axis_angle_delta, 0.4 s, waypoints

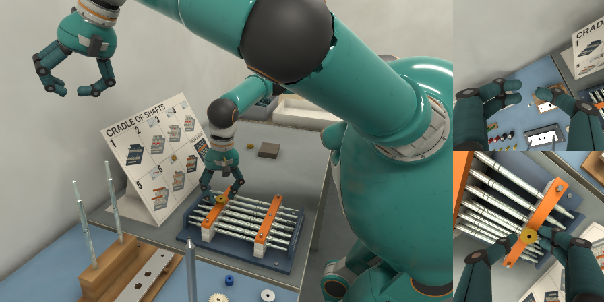R 421 170 92, 2 0 -100, 83 56 1, 35, tips 0 -27 146, 12 26 147, -12 25 147. L 615 410 410, 51 10 -86, -43 -83 -35, 19, tips 0 18 129, 12 -17 131, -12 -17 130. Base. Camera 153 796 554, 34 -83 -43, -93 -38 1

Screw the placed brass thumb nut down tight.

right position: 0.0 0.0 0.0; rotation: -0.01 0.01 1.00 55.3; gripper: 3.6; thumb: 0.0 0.0 0.0; index: 0.0 -0.1 0.0; middle: 0.0 0.0 0.0
left position: 0.0 0.0 0.0; gripper: 1.9; thumb: 0.0 0.0 0.0; index: 0.0 0.0 0.0; middle: 0.0 0.0 0.0
base: 0.0 0.0 0.0
